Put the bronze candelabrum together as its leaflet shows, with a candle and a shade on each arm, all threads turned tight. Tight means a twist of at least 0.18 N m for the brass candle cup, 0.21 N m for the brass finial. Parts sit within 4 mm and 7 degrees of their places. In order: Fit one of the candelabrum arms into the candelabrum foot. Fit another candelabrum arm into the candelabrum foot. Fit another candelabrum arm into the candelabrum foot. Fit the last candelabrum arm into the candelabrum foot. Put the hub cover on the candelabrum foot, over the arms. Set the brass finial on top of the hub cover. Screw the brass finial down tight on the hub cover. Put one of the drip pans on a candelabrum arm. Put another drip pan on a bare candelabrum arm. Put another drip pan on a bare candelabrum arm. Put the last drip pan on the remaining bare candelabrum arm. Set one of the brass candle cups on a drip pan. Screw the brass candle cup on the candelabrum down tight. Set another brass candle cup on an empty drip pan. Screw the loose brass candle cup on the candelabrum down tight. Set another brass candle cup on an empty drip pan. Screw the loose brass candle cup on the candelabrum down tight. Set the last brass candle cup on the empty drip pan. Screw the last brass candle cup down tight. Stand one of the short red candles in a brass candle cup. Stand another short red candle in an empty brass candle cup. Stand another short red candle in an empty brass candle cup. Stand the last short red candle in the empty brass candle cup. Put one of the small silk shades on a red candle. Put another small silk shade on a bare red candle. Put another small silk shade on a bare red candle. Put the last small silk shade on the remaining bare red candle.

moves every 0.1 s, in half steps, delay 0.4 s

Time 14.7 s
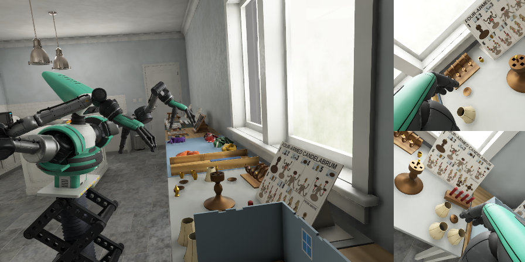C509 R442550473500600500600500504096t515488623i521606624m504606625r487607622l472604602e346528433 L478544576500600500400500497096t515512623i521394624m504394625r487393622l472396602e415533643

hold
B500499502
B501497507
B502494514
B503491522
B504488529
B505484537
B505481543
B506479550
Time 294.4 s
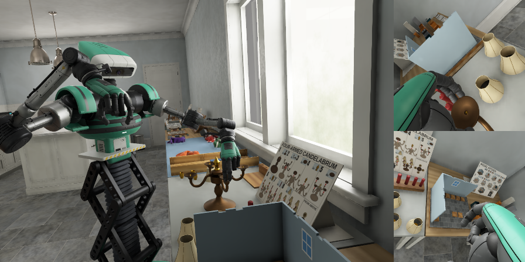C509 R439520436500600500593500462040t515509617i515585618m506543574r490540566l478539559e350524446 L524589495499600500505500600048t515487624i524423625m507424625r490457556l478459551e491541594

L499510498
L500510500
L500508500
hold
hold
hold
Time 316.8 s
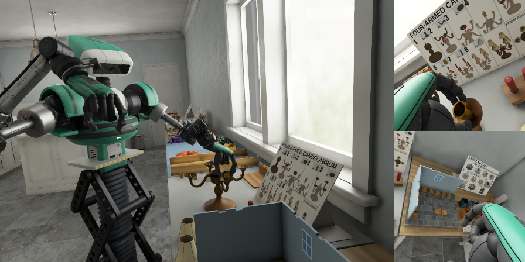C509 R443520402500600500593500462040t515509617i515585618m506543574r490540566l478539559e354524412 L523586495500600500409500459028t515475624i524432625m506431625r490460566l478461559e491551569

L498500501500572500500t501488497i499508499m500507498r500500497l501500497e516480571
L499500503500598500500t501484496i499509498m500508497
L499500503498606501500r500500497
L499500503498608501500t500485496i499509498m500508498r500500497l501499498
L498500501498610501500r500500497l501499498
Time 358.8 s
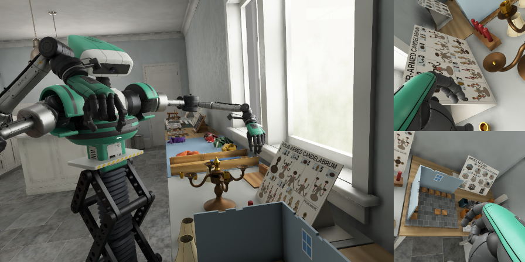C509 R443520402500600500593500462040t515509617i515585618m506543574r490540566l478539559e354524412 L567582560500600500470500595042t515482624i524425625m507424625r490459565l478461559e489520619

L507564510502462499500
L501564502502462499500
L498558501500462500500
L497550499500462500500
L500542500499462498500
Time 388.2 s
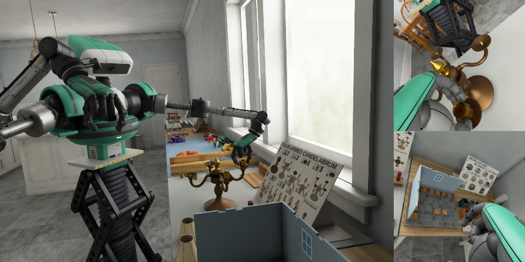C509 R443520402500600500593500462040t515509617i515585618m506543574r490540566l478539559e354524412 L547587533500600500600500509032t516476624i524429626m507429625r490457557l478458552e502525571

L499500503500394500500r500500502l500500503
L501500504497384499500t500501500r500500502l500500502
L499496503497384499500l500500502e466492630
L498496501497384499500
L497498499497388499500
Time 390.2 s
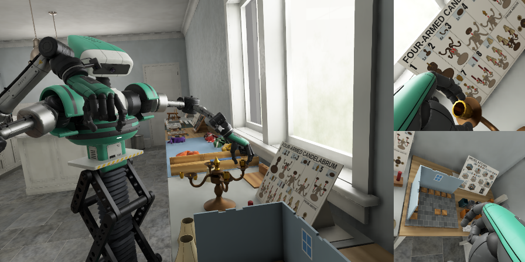C509 R443520402500600500593500462040t515509617i515585618m506543574r490540566l478539559e354524412 L546586533500600499400500503036t515479624i523428626m507428625r490459566l479461560e493524612

L497500499501426502500i500506500m500505500
L496502501501456502500t500496500i500504500m500504500
L498500501i500501500m500501500
L498500501501502502500t500499500i500502499
L498500501501534502500t500495499i500505499m499504499l500500499
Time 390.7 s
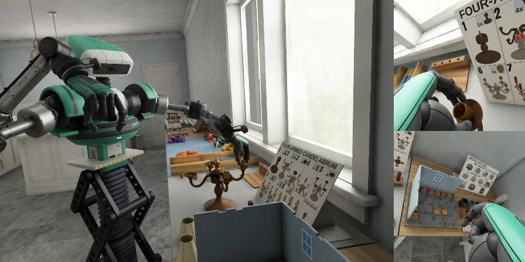C509 R443520402500600500593500462040t515509617i515585618m506543574r490540566l478539559e354524412 L546586532501600499439500421027t515475624i523433626m507432625r490459566l479461560e499531591

L498500501501574502500t501489497i499508498m499507497r500500497l500500497
L498500501500604500500l501500497e482470589
L498500501500614500500t500490497r500500497
L498498501498616501500t500489497i499508498r500500497l501499498
L498500501498616501500t500487496i499509497m500506498l500500498
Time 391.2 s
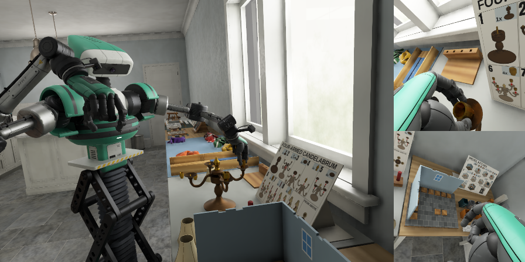C509 R443520402500600500593500462040t515509617i515585618m506543574r490540566l478539559e354524412 L546587533500600500436500423023t516473624i524434626m506434625r490459566l479461559e499530594

L498498501498612501500t500486496i499510497m500507498r500500497l500500498
L498498501498606501500r500500497l500500498
L498498501497600499500t500486496l500499498
L498500501497590499500r500499497l500499498
L498498501497582499500
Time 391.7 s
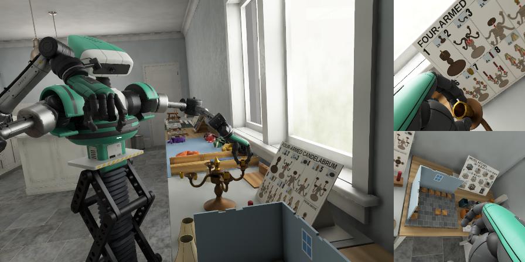C509 R443520402500600500593500462040t515509617i515585618m506543574r490540566l478539559e354524412 L547587533500600501401500513022t516471624i524435625m506435625r490460561l479460555e490522616

L501498502498578501500
L501498502498578501500t501487496r499499499l500499499e512500485
L503498501500578500500
L502498499500584500500t501488497i498509498r500498499
L502500499498596501500
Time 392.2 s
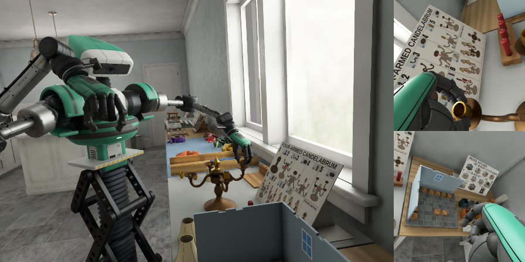C509 R443520402500600500593500462040t515509617i515585618m506543574r490540566l478539559e354524412 L546587533500600501442499582021t515471624i524435625m506434625r490459557l478459552e487520621

L502500499498606501500
L502500499500612500500t501488497i499508498m500506498
L502498499501614502500t501489497m500505498e543510383
L502498499501616502500
L502498499503612501500i499507498
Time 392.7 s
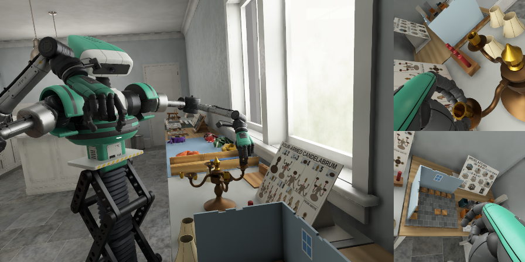C509 R443520402500600500593500462040t515509617i515585618m506543574r490540566l478539559e354524412 L546587533501600500516500599022t515472624i524436626m506435625r490457556l478458551e494524609

L502498499502600499500t500490498m501504499
L500498500502580499500t500494499i499504499m500503499
L500498500503550501500t500499500i500501500m500501500
L500498500503524501500t500501500i500499500m499500500
L502498499502510499500t500501500i500499500m500498500
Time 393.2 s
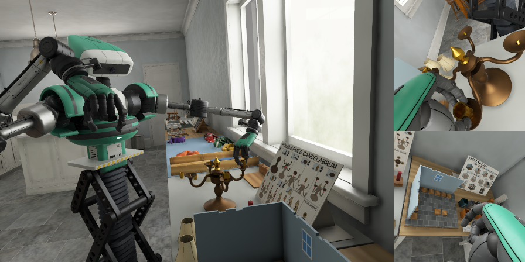C509 R443520402500600500593500462040t515509617i515585618m506543574r490540566l478539559e354524412 L546587533500600499592500540022t516472624i524435626m506435625r490457556l478458551e502526580

Lt499502500i500498500m500498500
Lt499502500i500498500m500497500
Lt499505500i499493500m500495500r500502502l500501502
Lt499503500i499495499r500501504l500501503
Lr500503504l501503504
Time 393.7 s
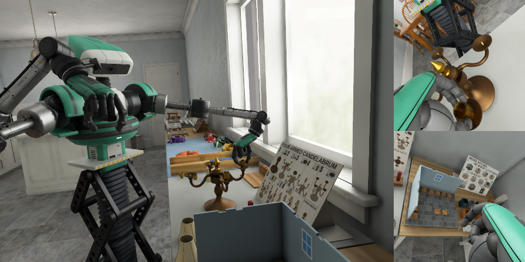C509 R443520402500600500593500462040t515509617i515585618m506543574r490540566l478539559e354524412 L547587532500600500600500509026t516474624i524433626m506433626r490457556l478458551e502525572

L498500501500498500500t500501500r500501506l501501505
L498502501500492500500
L499502503500482500500r500500504l500500503
L501500502500450500500e500500550
L501500502500416500500r500500502l500500502
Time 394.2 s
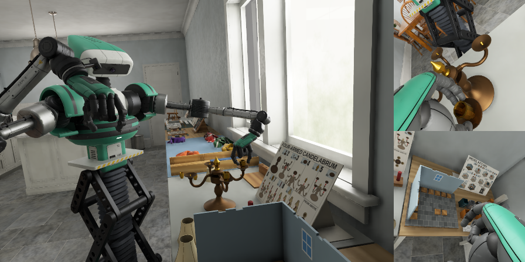C509 R443520402500600500593500462040t515509617i515585618m506543574r490540566l478539559e354524412 L547586532500600500600500509035t515478624i523427625m506428626r490460560l479461555e502525572

L499500503500398500500
L499498503497394499500
L499498503497394499500e468490619
L498498501497394499500i500501500
L497498499497394499500
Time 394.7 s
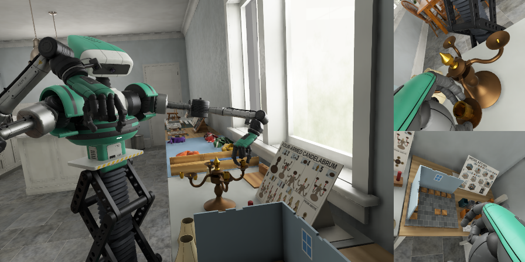C509 R443520402500600500593500462040t515509617i515585618m506543574r490540566l478539559e354524412 L547587533500600501587499550036t515479624i523427625m506428626r490460565l478461559e501526588

L497498499497396499500
L498498501497404499500
L498498501497414499500
L497500499497420499500
L497500499500422500500
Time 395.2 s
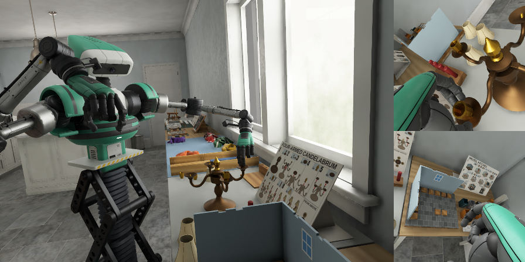C509 R443520402500600500593500462040t515509617i515585618m506543574r490540566l478539559e354524412 L547587533500600501511499599035t515479624i523428625m506428626r490460566l478461560e492523614

L497500499500422500500
L499500498500418500500
L499500498500410500500
L502498499500402500500
L502498499499398498500
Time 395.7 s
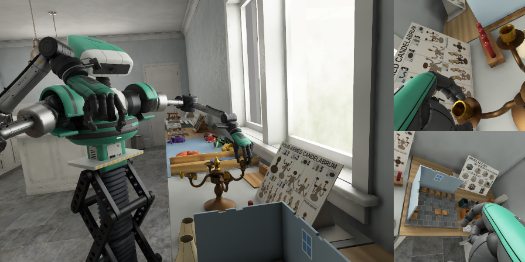C509 R443520402500600500593500462040t515509617i515585618m506543574r490540566l478539559e354524412 L546587533500600501440499580035t515479624i523428625m506428626r490460566l478461560e487519621

L502498499502396499500
L502500499503394501500
L502500499503394501500e537526414
L500502500503394501500
L500500500503398501500t500495500i500504500m500506500e526520411
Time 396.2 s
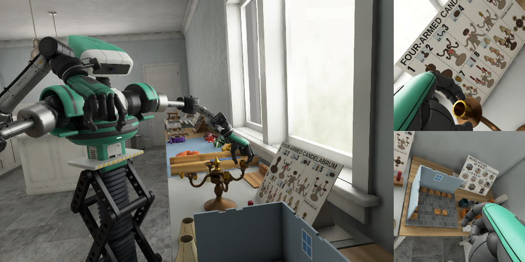C509 R443520402500600500593500462040t515509617i515585618m506543574r490540566l478539559e354524412 L546587533500600499400500509035t515479624i523428625m506428626r490460566l478461560e492524613

L497500499501406502500
L499498498503426501500i500504500m500506500
L497500499501456502500t500496500i500504500
Lt500496500i500504500
L498500501501502502500t500496499i500501500m500504499r500500499l500500499
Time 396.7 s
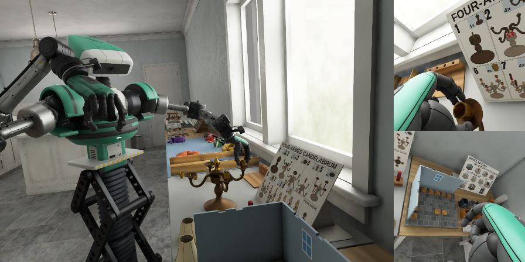C509 R443520402500600500593500462040t515509617i515585618m506543574r490540566l478539559e354524412 L546587533501600499432500426030t515476624i523430625m506431626r490460566l478461560e499531592

L500500500500532500500t501491497i500503498m500506497r500500497l501500497
L501502502500572500500t501487496i499505498m500507497
L499500503500598500500r500500497l501499497e486472584
L499500503500606500500t500487497i499506499m500507498r500500497
L498500501500608500500t500486496m500507497l500500498
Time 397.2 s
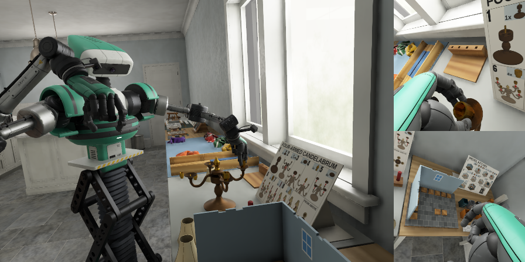C509 R443520402500600500593500462040t515509617i515585618m506543574r490540566l478539559e354524412 L546587533500600500452500412024t515473624i524433625m506435626r490460565l478461559e499532589

L498500501500610500500t499485496i499508498m500508497r499500497l500500498
L498500501498610501500l500500498
L498500501498610501500r500499497l500499498
L498500501498604501500
L497500499498594501500r500499498l500499498
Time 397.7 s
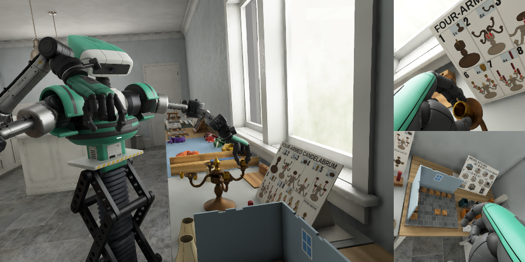C509 R443520402500600500593500462040t515509617i515585618m506543574r490540566l478539559e354524412 L546587533500600501402501481021t517471624i523434625m506436625r491460561l479460555e493525611

L500500500498586501500
L500500500498582501500e499490503
L500500500498580501500t499487496r500499499
L500500500498580501500
L500500500498586501500
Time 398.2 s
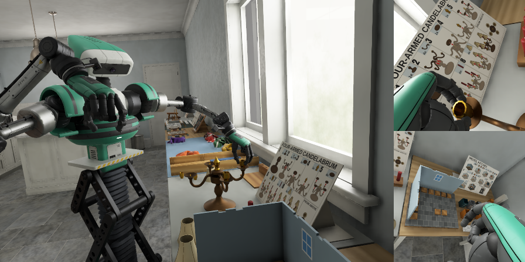C509 R443520402500600500593500462040t515509617i515585618m506543574r490540566l478539559e354524412 L546587533500600501425499566021t516471624i523434625m506435625r490459557l478459552e487520621

L500500500500594500500
L500500500500600500500
L501500497500606500500
L501500497500608500500e541514399
L500500500500608500500
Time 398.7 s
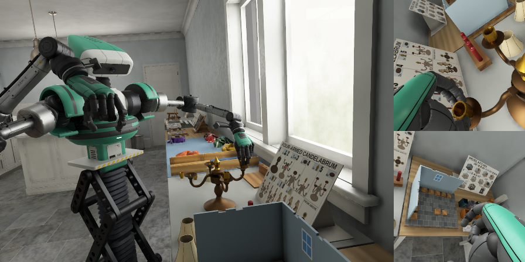C509 R443520402500600500593500462040t515509617i515585618m506543574r490540566l478539559e354524412 L547587533500600501489499599021t516471624i523434625m506435625r490458556l478459551e491522615

L500498500500600500500
L500498500502588499500t498488497i499506499m500506498r500499500
L500498500502562499500t498495499i500502500m500502500
L498498501502536499500t498500500i500499500m500499500r500501500
L499500503502516499500t498501500m500498500r500501500
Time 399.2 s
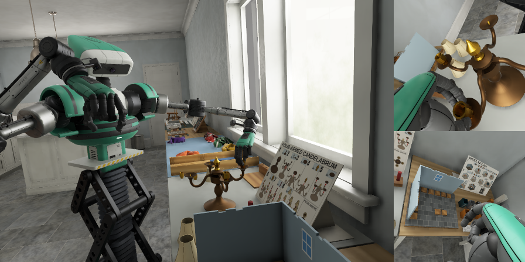C509 R443520402500600500593500462040t515509617i515585618m506543574r490540566l478539559e354524412 L547587533500600499574501568021t517471624i523434625m506436625r490458556l478459551e501526590

Lt498501500i500498500m500497500
Lt498502500i500497500m500497500
L500498500502500499500t499504500i500496500m500494500r500500501l500500501
Lt498505500m501494500r500500503
Lt499503500i500498500r500501503l501502505
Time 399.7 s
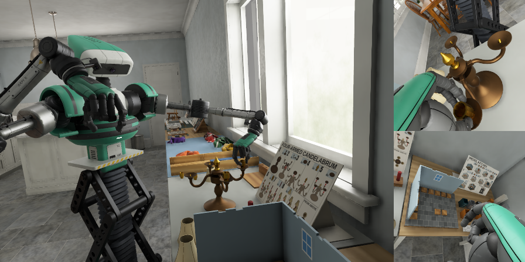C509 R443520402500600500593500462040t515509617i515585618m506543574r490540566l478539559e354524412 L546587533500600499594500534024t518474624i523433625m505435625r490458556l478459551e502526580

L501500502r500501507l500501503
L501500502500494500500l501502504
L501500502500484500500i500499500l501502503
L501500502500452500500r499500502l501501503e495498554
L499500503500420500500
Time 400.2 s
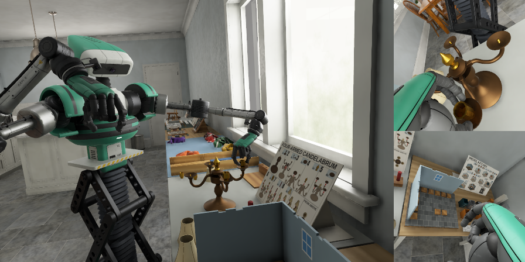C509 R443520402500600500593500462040t515509617i515585618m506543574r490540566l478539559e354524412 L546587533500600500594500534035t516478624i523429625m506428625r491459560l479460555e502526580

L498500504500400500500r500500501
L498498504497396499500l500500501
L498498501497396499500e462482606
L498498501497396499500
L497498499497400499500
